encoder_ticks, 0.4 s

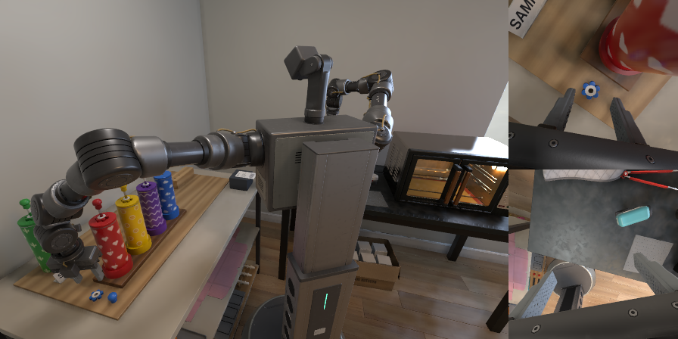R joints 126 38 -130 87 -76 28 133, 564 -386 1115, 0 0 -100, 0 -100 0, 110. L joints 66 135 -113 91 -40 25 -133, -38 739 934, 20 -2 -98, -9 -100 0, 51. Torso joints 775. Base. Camera -647 370 1532, 88 -21 -43, -24 -97 0
3478,2477,573,3034,1187,2370,3560,110,2794,3579,758,3083,1596,2330,534,51,775,0,0,2048

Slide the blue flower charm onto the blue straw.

3477,2477,573,3035,1188,2370,3560,110,2827,3569,713,3066,1618,2318,519,51,775,0,0,2048
